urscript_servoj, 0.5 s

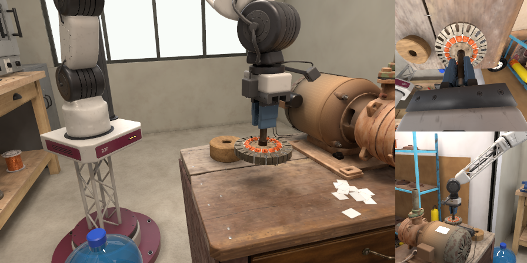R joints 10 20 20 91 0 49 -62, 882 -154 156, -1 0 -100, 78 -62 0, 15. Camera 1056 -683 330, -52 79 -34, 84 54 -4
servoj([0.1766, 0.3547, 0.3464, 1.5844, 0.0008, 0.8613, -1.0752])
rq_move(214)

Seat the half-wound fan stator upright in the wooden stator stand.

servoj([0.1707, 0.3054, 0.3486, 1.6256, 0.0005, 0.8626, -1.0692])
rq_move(255)
